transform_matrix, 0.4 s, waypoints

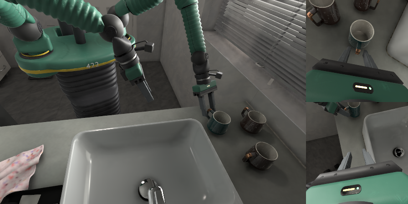R 505 128 208, 24 37 -90, 93 -36 10, 40. L 601 420 57, 56 0 -83, 1 -100 0, 46. Camera 899 -118 610, -60 41 -69, 52 85 6
right matrix: 0.284 0.929 0.236 0.505 0.857 -0.356 0.373 0.128 0.431 0.096 -0.897 0.208; gripper: 0.040
left matrix: 0.826 0.008 0.564 0.601 0.008 -1.000 0.003 0.420 0.564 0.002 -0.826 0.057; gripper: 0.046

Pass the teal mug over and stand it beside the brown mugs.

right matrix: 0.283 0.929 0.236 0.505 0.857 -0.356 0.373 0.128 0.431 0.097 -0.897 0.209
left matrix: 0.825 0.008 0.564 0.573 0.008 -1.000 0.003 0.420 0.564 0.002 -0.826 0.112
